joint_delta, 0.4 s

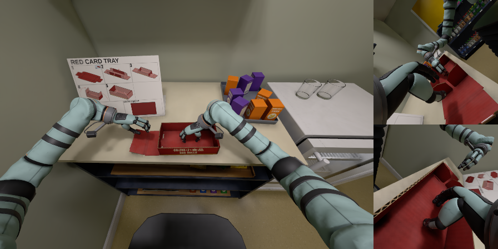R joints 51 25 -36 93 99 -95 -8, 466 -12 15, 0 1 -100, -1 100 1, 43, tips 13 12 104, 18 67 106, 4 68 105. L joints 33 53 -15 99 138 -87 -36, 459 194 90, 2 -42 -91, -4 90 -42, 32, tips 13 -20 104, 18 -65 105, 3 -65 105. Torso joints 233. Base. Head 1 42. Camera 145 1 504, 65 1 -76, 2 -100 0

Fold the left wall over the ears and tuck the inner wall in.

R497497495492492500496506t501498501i499503500m501504502 L470528527455557452452507t499506500i500500500m500500501 B500500500
